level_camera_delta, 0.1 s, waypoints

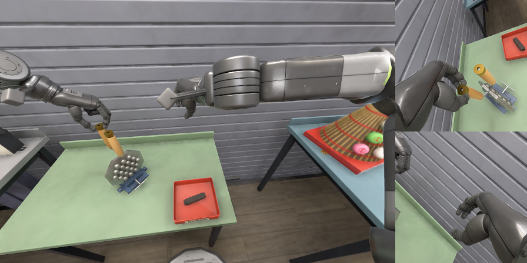R -40 221 351, -22 91 34, -41 -41 82, 30, tips 15 24 125, 24 69 125, 6 69 125, -10 40 66, -22 39 59. L -340 299 363, 0 100 0, -83 0 -56, 17, tips 16 -32 124, 23 -64 125, 5 -63 125, -10 -40 62, -21 -40 56. Base. Camera 625, 0 66 75, 100 -1 0

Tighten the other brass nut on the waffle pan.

R501500500500500500501t500499500i500500500m500500500r500500500l500500500 L501500500500559500486t500483495i499510497m501509497r500500496l500500498 B500500500
